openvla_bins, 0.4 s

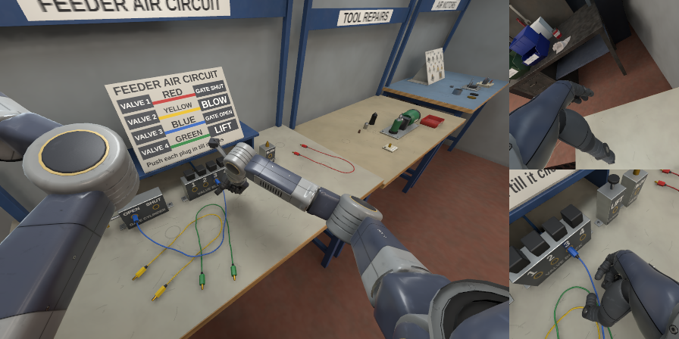R -114 78 722, -56 68 47, 44 -23 87, 14, tips 17 26 107, 17 68 108, 6 44 75, -10 40 66, -21 39 59. L -549 58 355, -1 73 68, 64 -52 57, 96, tips 15 12 123, 21 -106 124, 4 -106 125, -13 -107 122, -28 -104 102. Base. Camera 602, 0 -78 -63

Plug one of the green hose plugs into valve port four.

133 138 110 136 85 90 38 128 128 128 128 128 128 128 128 128 128 128 128 128 128 128 128 128 128 128 128 128 255 128 128 128 128 128 128 128 128 128 128 128 128 128 128 128 128 128 128
